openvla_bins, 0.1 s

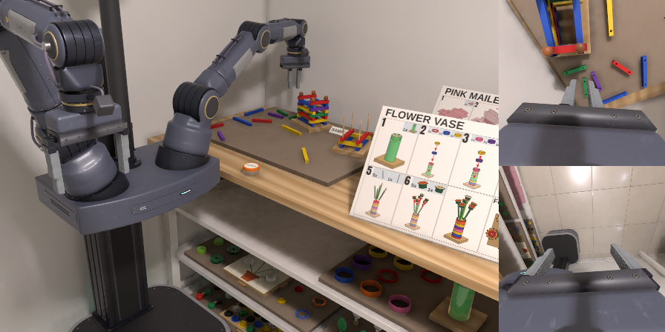R -270 16 818, -1 92 39, -71 27 -65, 110. L 179 -323 1906, 0 92 39, -97 9 -22, 21. Base. Camera 1426, 0 -92 -39

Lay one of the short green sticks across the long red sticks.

128 128 128 128 128 128 255 123 140 142 128 120 124 49 128 128 128
